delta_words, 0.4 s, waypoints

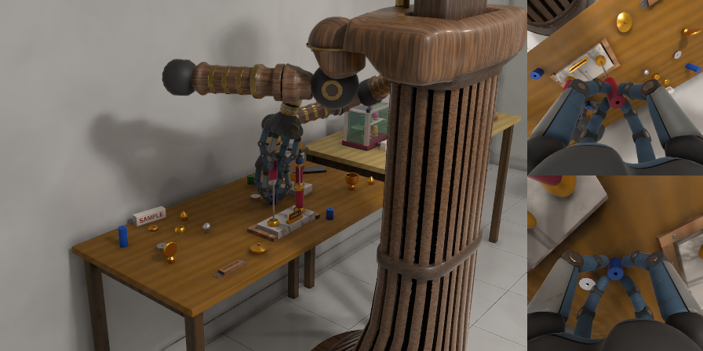R 29 955 2284, 0 100 0, -44 0 -90, 41, tips 0 -30 179, 30 0 179, 0 30 179, -30 0 179. L 30 732 2031, -27 96 -1, -42 -12 -90, 24, tips 0 21 179, 23 0 179, 0 -22 180, -22 -1 179. Base. Camera 1713, 0 36 93, 100 1 0

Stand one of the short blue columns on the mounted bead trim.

R down 8 tipaway 0 open 1t500500500i500500500m500500500r500500500 L down 4 close 15t500495498i495500498m500507497r505500497 B500500500
